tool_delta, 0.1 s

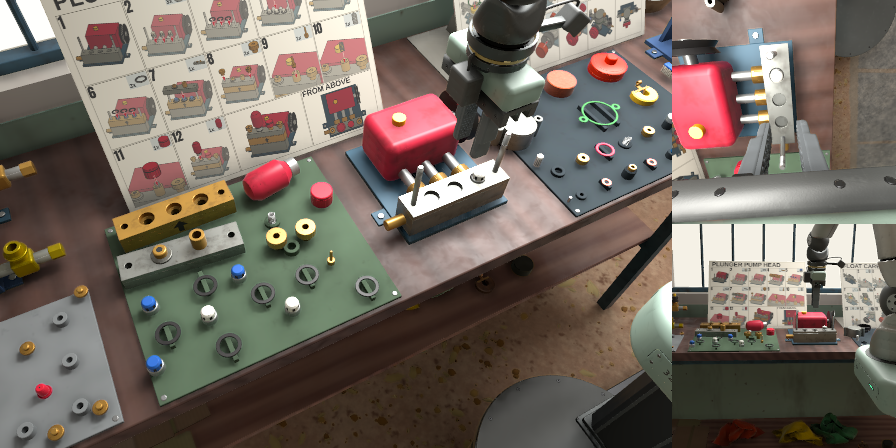R 172 472 482, 0 100 0, 45 0 -89, 25. Camera 621, 1 80 60, 100 -1 0

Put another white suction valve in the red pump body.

R451508497500500500500
